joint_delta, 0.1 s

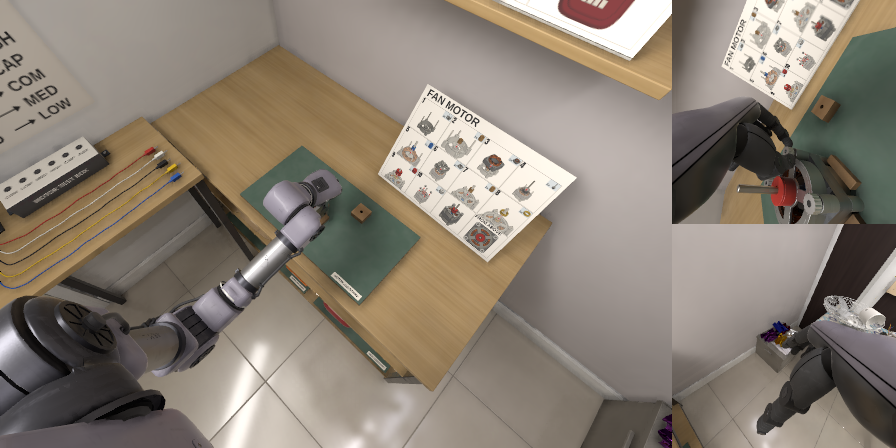R joints -3 7 135 -21 -100 67, 402 -363 247, 31 13 -94, 38 -92 0, 96, tips 15 -12 123, 26 105 124, 5 106 125, -16 106 122, -40 102 103. L joints 0 12 103 1 -55 -14, 514 372 105, 20 32 -92, -96 23 -13, 2, tips 15 -35 124, 21 -58 125, 5 -45 62, -12 -43 56, -28 -40 51. Torso joints 480. Base. Head 43 63. Camera 206 43 833, 33 31 -89, 68 -73 0

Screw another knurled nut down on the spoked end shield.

R500498500499500499500 L500506499509502496500t500501500i500499500m500500500r500501501l500501501 B500500500
